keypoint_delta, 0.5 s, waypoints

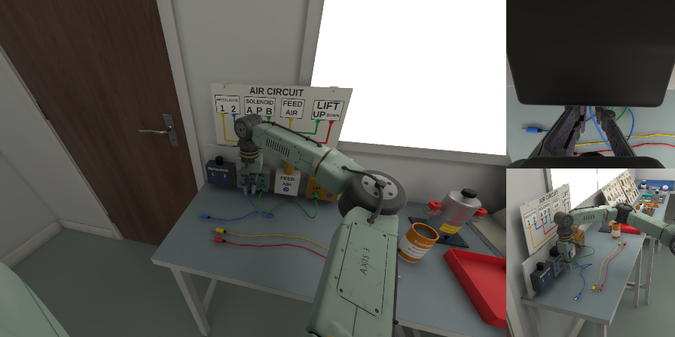R -11 447 532, 0 100 1, 98 0 -20, 12. Base. Camera 517, 0 55 83, 100 0 0

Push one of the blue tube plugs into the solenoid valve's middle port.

R504500517512500500488501505 B500500500
